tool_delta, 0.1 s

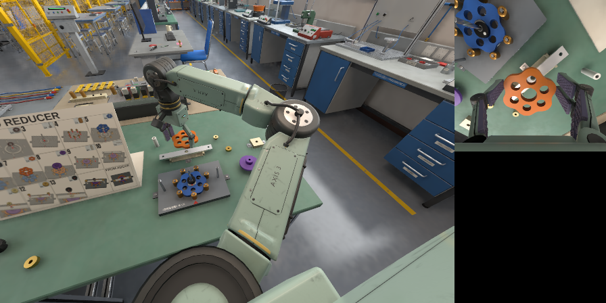R -178 412 457, -1 100 2, -89 -1 45, 94. Base. Camera 521, 0 72 69, 100 0 0

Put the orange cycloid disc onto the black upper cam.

R538469485501502508491 B500500500
